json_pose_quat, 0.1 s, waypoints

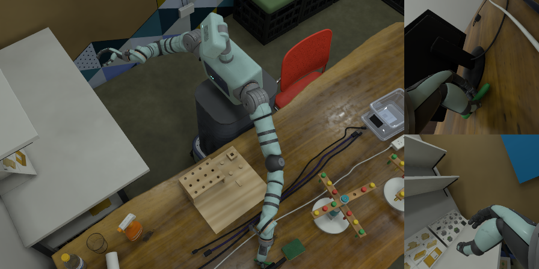R 525 -427 350, 97 -4 -23, 0 -99 15, 42, tips 13 12 104, 18 67 105, 3 67 105. L 455 778 20, -3 26 -97, -81 -57 -13, 8, tips 12 -28 104, 18 -48 106, 3 -49 105. Base. Camera 849 931 1809, -28 -41 -87, -80 60 -3
{"right": {"position": [0.525, -0.427, 0.350], "rotation": [0.062, 0.782, 0.046, 0.618], "gripper": 0.042, "thumb": [0.013, 0.012, 0.104], "index": [0.018, 0.067, 0.105], "middle": [0.003, 0.067, 0.105]}, "left": {"position": [0.455, 0.778, 0.020], "rotation": [0.109, -0.883, 0.450, 0.073], "gripper": 0.008, "thumb": [0.012, -0.028, 0.104], "index": [0.018, -0.048, 0.106], "middle": [0.003, -0.049, 0.105]}, "base": [0.000, 0.000, 0.000]}

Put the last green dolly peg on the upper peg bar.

{"right": {"position": [0.525, -0.428, 0.349], "rotation": [0.061, 0.780, 0.045, 0.621], "gripper": 0.043, "index": [0.017, 0.066, 0.105]}, "left": {"position": [0.473, 0.743, 0.043], "gripper": 0.000, "thumb": [0.014, -0.039, 0.101], "index": [0.017, -0.041, 0.103], "middle": [0.004, -0.045, 0.103]}, "base": [0.001, 0.000, 0.000]}
